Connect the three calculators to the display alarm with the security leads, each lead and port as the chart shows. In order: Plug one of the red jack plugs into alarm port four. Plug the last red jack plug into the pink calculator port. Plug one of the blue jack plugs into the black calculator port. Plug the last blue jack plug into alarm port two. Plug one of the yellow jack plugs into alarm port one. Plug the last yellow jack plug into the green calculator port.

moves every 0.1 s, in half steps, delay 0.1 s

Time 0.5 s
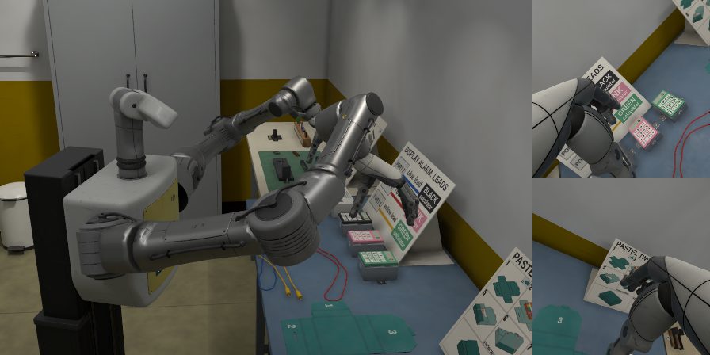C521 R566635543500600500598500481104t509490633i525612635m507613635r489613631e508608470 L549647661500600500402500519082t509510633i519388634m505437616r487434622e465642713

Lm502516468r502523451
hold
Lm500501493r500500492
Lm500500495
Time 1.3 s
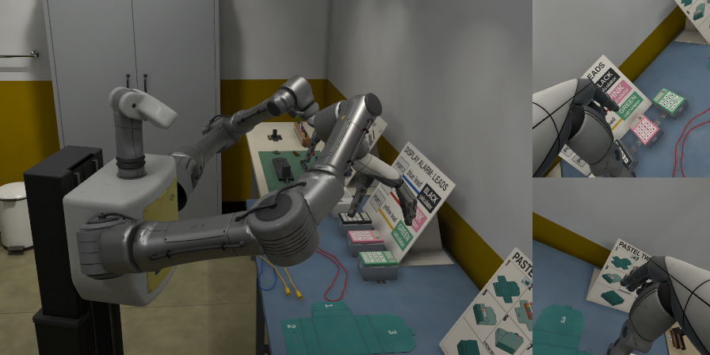C521 R563635549499600501598501482104t509490633i525612635m507613635r489613631e505608477 L545647667499600501402499518073t509510633i517389635m507453580r489457572e459643719

B463537511
B464536511
B471530509
B481519506
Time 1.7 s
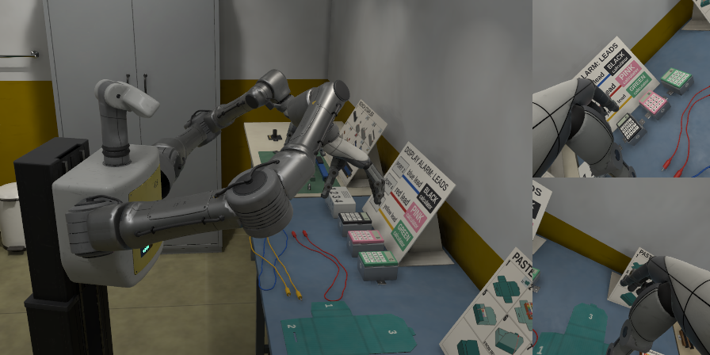C521 R550634574500600499599500485104t509490633i525612635m507613635r489613631e496608497 L529647691500600499401500515073t509510633i517389635m507453580r489457572e443642737

hold
hold
hold
hold
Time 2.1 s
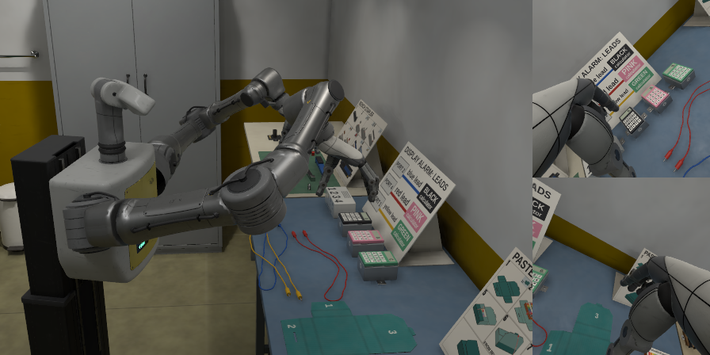C521 R550635573500600500599500485104t509490633i525612635m507613635r489613631e495608499 L528646691500600500401500515073t509510633i517389635m507453580r489457572e441641739

hold
hold
L497496498
hold
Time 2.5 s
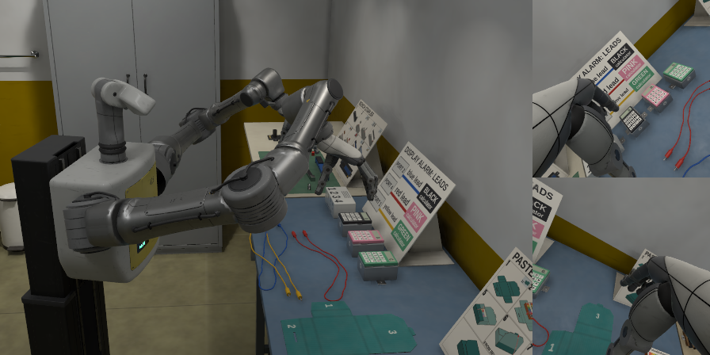C521 R549634576500600500599500485104t509490633i525612635m507613635r489613631e495608500 L528647693500600500401500515073t509510633i517389635m507453580r489457572e441643739

hold
hold
R485496482
R473496460
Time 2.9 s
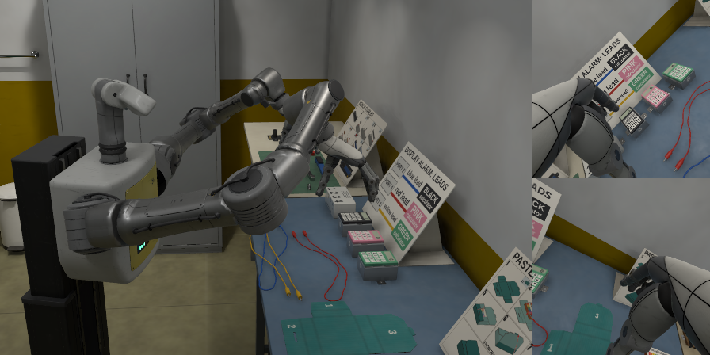C521 R549635574500600500599500485104t509490633i525612635m507613635r489613631e495608498 L528647692500600500401500515073t509510633i517389635m507453580r489457572e441642739

R460494431
R451494411e460494419
R446492401e444484407
R442492399
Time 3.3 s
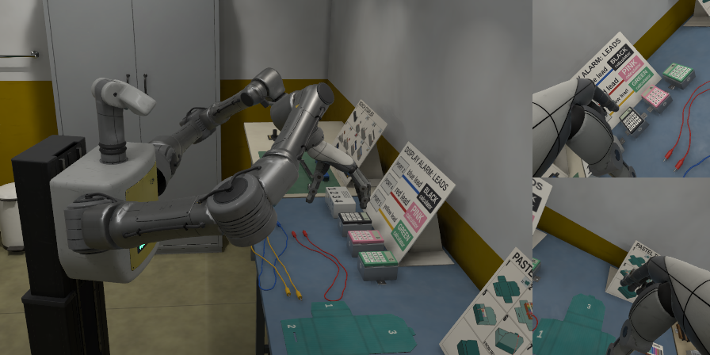C521 R541634560501600500599499485104t509490633i525612635m507613635r489613631e490608486 L528647692500600500401500515073t509510633i517389635m507453580r489457572e441642739

R441490398
R441492398
R442492396
R440492395
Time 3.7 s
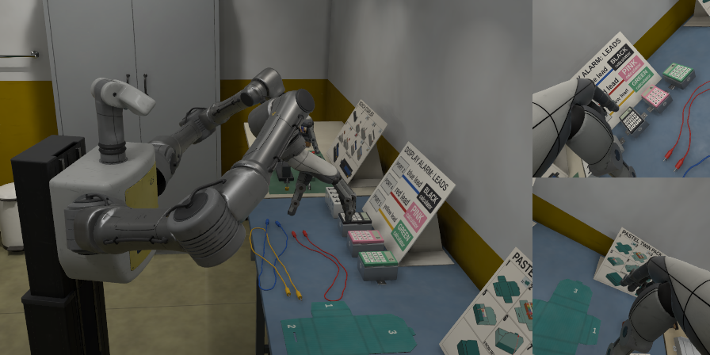C521 R530633539501600500599499485104t509490633i525612635m507613635r489613631e476607467 L528647692500600500401500515073t509510633i517389635m507453580r489457572e441643739

R440492395
R442492396
R442492396
R442492396
